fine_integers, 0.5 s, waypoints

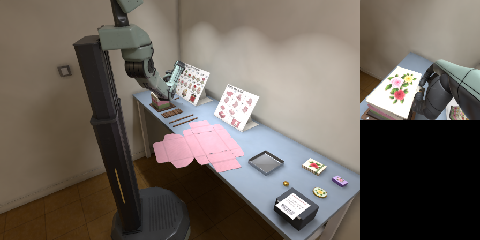R 235 662 143, -23 -8 -97, -36 93 1, 10, tips 23 35 129, 24 74 131, 8 55 76, -14 51 68. Base. Camera 137 -1033 824, 10 86 -50, 99 -15 -5
23513,66225,14319,5360,-28447,594,1015,2251,3526,12913,2381,7450,13112,780,5452,7568,-1352,5131,6762,0,0,0

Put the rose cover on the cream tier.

23312,66243,14156,5344,-28316,615,0,2420,4342,12587,2551,6482,12634,782,5372,7632,-1349,5091,6783,10,0,1
